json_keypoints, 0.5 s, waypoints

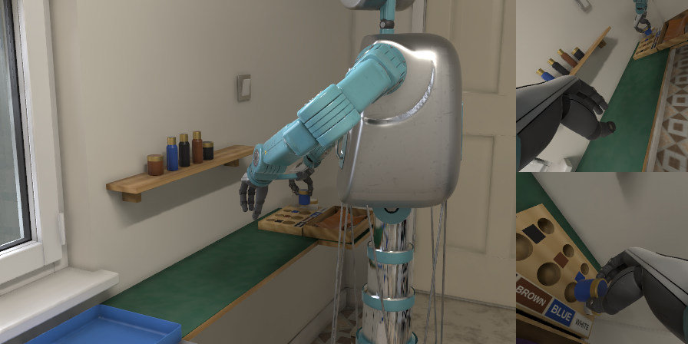R 333 -534 113, -16 -34 -93, 92 -39 -1, 37, tips 15 19 124, 21 71 125, 4 72 125. L 344 199 243, 15 -21 -97, -56 79 -26, 26, tips 15 -27 124, 21 -67 125, 4 -68 125. Base. Camera -33 1699 678, 23 -95 -21, -97 -23 -1
{"right": {"points": [352.2, -493.4, 224.2, 306.9, -522.7, 113.3, 359.4, -545.1, 112.5], "thumb": [15.4, 19.2, 124.4], "index": [21.4, 70.5, 125.3], "middle": [4.3, 72.0, 125.5]}, "left": {"points": [325.5, 224.0, 359.0, 330.8, 217.0, 237.1, 356.6, 181.0, 248.9], "thumb": [15.2, -26.5, 123.8], "index": [20.8, -67.1, 125.0], "middle": [4.3, -67.7, 125.3]}, "base": [0.0, 0.0, 0.000]}

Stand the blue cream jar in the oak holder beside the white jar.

{"right": {"points": [350.5, -504.8, 196.2, 311.3, -536.1, 85.1, 349.5, -553.7, 84.6], "thumb": [14.4, 32.2, 121.4], "index": [21.1, 62.9, 124.0], "middle": [4.4, 67.2, 124.2]}, "left": {"points": [325.7, 224.2, 359.2, 330.8, 217.4, 237.2, 356.8, 181.0, 249.2], "thumb": [15.1, -26.4, 123.9], "index": [20.8, -67.4, 125.3], "middle": [4.3, -67.2, 125.3]}, "base": [-0.1, -0.2, 0.000]}
